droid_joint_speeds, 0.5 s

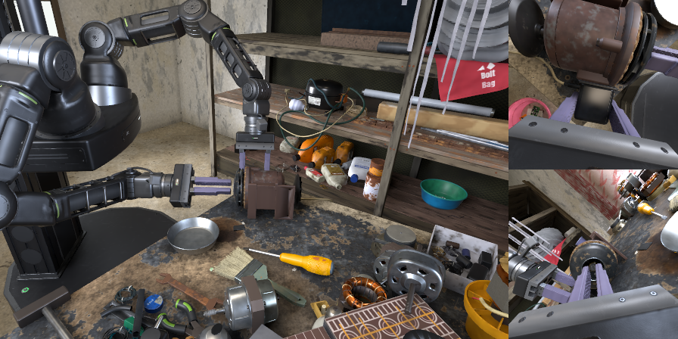R joints 106 109 25 127 98 64 142, 444 -181 59, 99 -11 0, -9 -79 -61, 13. L joints -1 71 28 81 -47 44 -47, 528 -95 29, -3 -26 -97, -99 13 0, 58. Torso joints 387. Camera 439 -936 496, 9 89 -45, 100 -9 2

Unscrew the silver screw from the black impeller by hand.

[-0.03, 0.02, 0.07, -0.03, 0.05, -0.04, -0.01, 0.88, 0.00, 0.00, 0.00, 0.00, 0.00, 0.00, 0.00, 0.56, 0.000]
